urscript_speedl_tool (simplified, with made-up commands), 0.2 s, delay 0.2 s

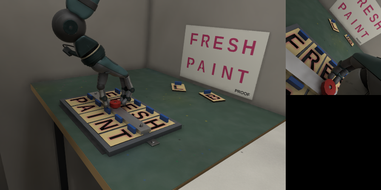R -69 240 561, 5 99 -10, 86 0 51, 35, tips 15 22 124, 24 72 125, 7 72 125. Base. Camera 285, 2 36 93, 100 -5 0

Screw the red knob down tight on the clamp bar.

speedl(in_tool([0.003, -0.005, 0.002, -0.15, -0.43, -0.56]), a=5)
rq_move(163)
set_thumb([0.005, 0.007, 0.000])
set_index([0.000, 0.000, 0.000])
set_middle([0.000, -0.008, 0.000])
set_base([0.000, 0.000, 0.00])
